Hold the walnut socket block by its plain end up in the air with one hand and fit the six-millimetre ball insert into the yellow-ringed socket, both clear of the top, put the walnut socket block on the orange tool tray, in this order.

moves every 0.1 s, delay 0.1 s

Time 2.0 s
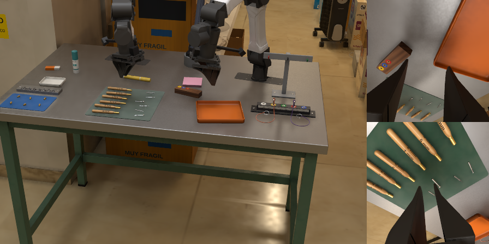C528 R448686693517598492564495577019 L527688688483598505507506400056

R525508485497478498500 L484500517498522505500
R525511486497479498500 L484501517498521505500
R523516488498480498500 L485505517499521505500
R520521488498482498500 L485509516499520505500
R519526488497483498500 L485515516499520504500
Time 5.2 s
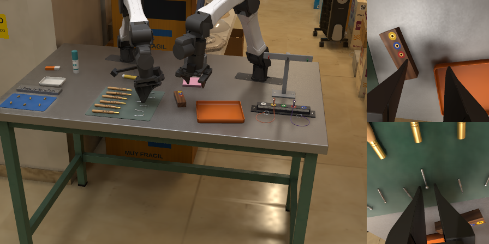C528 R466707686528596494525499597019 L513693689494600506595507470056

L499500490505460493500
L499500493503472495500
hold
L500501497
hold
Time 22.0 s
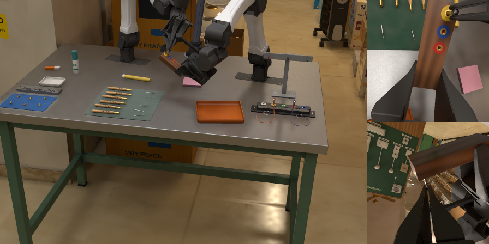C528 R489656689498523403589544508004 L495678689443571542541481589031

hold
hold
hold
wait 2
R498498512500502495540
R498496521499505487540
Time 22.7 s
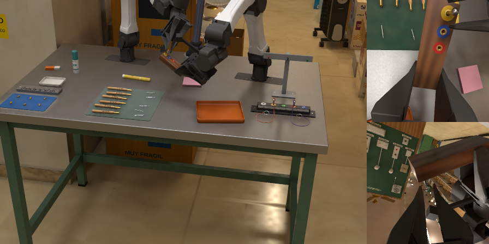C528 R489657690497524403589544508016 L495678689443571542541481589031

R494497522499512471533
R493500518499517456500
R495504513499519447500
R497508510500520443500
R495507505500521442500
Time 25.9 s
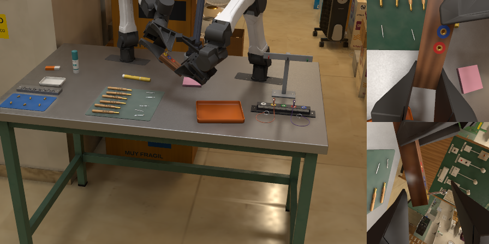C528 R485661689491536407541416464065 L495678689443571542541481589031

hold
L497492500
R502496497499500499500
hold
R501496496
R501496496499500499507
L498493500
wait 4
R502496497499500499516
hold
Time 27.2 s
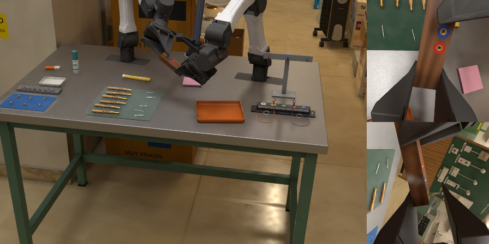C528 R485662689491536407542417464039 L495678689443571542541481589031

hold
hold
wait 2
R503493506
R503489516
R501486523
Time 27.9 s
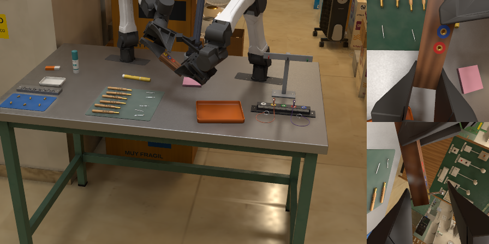C528 R486661690491536407542417464055 L495678689443571542541481589031

R497485525499501500500 L501494498499500502500
R488486518500504500500 L515500489495500497500
R478485508500507500500 L531507478491500491500
R469482499501509500500 L542511468488499487500
R463475491500511500500 L544512465486499486500
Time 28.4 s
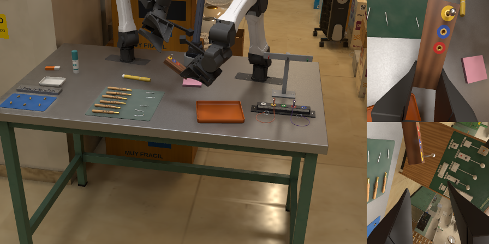C528 R482655697487536408540417462055 L503681685449578537540483590031

R471476491498509499500 L544515466486500486500
R485482496 L545517467487500486500
L547518467487500485500
L545518468488499485500
L540520471489499487500
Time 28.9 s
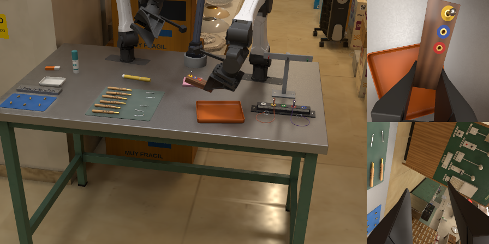C528 R473650695480536409537417459055 L524689671471594519536493593031

L534522474490500489500
L529527479492500491500
L524530485495500492500
L516523492498500495500
hold
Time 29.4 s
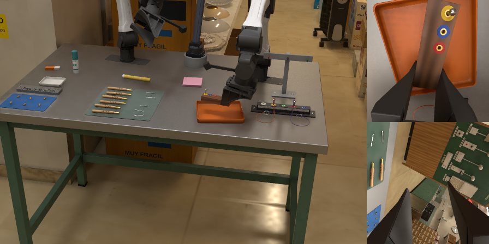C528 R473650695480536409537417459055 L538699661486599505535500594031

hold
hold
L503512502501500499500
L503520504502500498500
L502525504503500497500
L501524502
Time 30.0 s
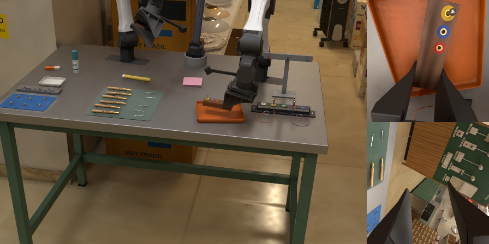C528 R473650694480536409537417459055 L539703661488599505535499594031

L500521501
L500518502501500500500
L500513502
hold
hold
L500511502502500500519
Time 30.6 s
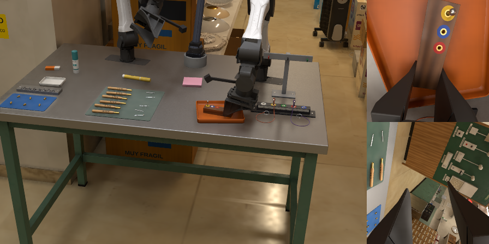C528 R473650694480536409537417459055 L539709661489599506535498594031

hold
hold
hold
L500506501
L501496500
L502485500
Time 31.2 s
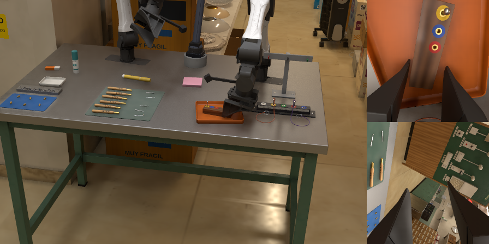C528 R473650694480536409537417459055 L539708661489599507535497594050

L501474498
L501464495
L501454494
L502446494
L504442494
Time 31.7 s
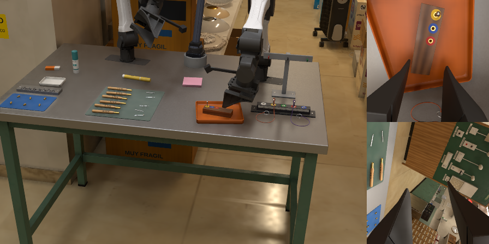C528 R473650694480536409537417459055 L539696661490599510535494594050

L504452495
L504470498
hold
L502493499498500500500
L502494498
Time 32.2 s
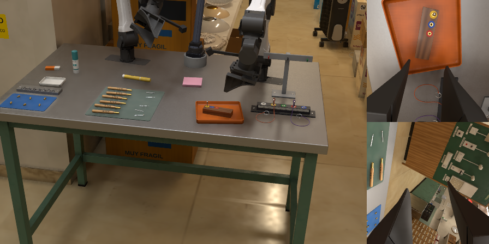C528 R473650694480536409537417459055 L540683661489599510535495594050

hold
hold
hold
hold
hold
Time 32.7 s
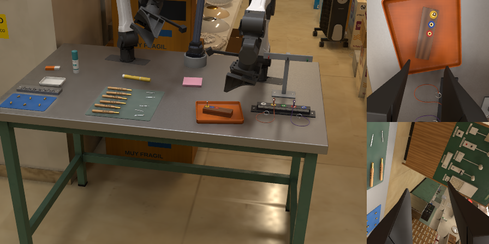C528 R473650694480536409537417459055 L540683660489599510535495594050

hold
hold
hold
hold
hold
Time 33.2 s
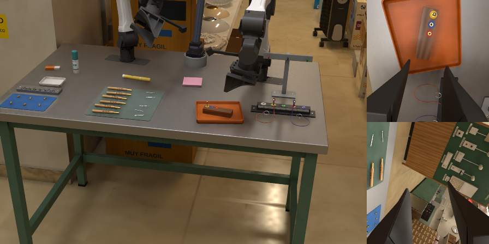C528 R473650694480536409537417459055 L540683660489599510535495594050

done
